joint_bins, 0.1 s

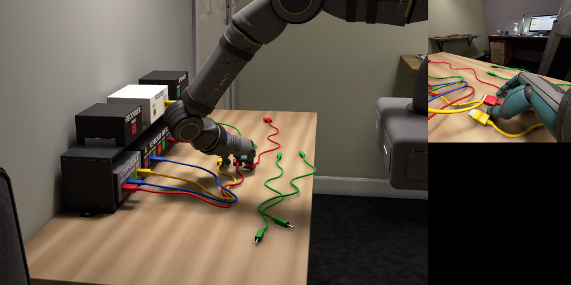R joints 6 77 0 67 135 -78 28, 449 -202 773, 11 -70 -71, -99 -15 0, 17, tips 13 18 105, 12 60 105, 6 36 62. Torso joints 580. Base. Camera 283 1009 1165, 17 -95 -28, -98 -17 -1

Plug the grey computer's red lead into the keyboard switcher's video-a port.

128 129 128 127 128 128 128 54 128 129 127 128 128 128 128 128 128 128 128 128 128
